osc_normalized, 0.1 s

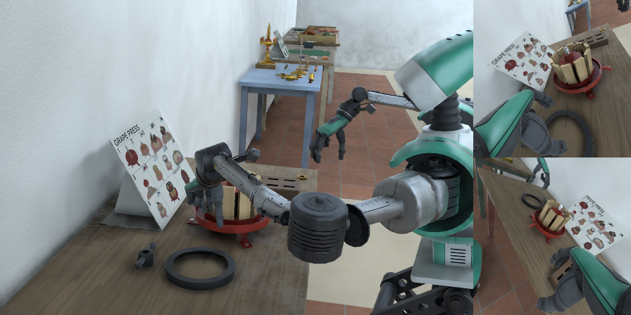R 404 -358 170, -6 4 -100, 70 72 -1, 72, tips 15 3 125, 23 90 125, 7 90 125, -10 40 66, -21 39 60. L 543 194 154, -9 -13 -99, -75 67 -2, 72, tips 15 -3 124, 24 -90 126, 7 -90 126, -10 -40 67, -22 -39 60. Base. Camera 16 1242 697, 39 -87 -32, -91 -42 4

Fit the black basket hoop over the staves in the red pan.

[-0.004, 0.169, -0.035, 0.026, 0.013, -0.107, -0.49, 0.000, 0.000, 0.000, 0.000, 0.000, 0.000, 0.000, 0.000, 0.000, 0.000, 0.000, 0.000, 0.000, 0.000, 0.000, 0.056, 0.123, -0.103, -0.038, 0.022, 0.136, -0.49, 0.000, 0.000, 0.000, 0.000, 0.000, 0.000, 0.000, 0.000, 0.000, 0.000, 0.000, 0.000, 0.000, 0.000, 0.000, 0.000, 0.000, 0.000]
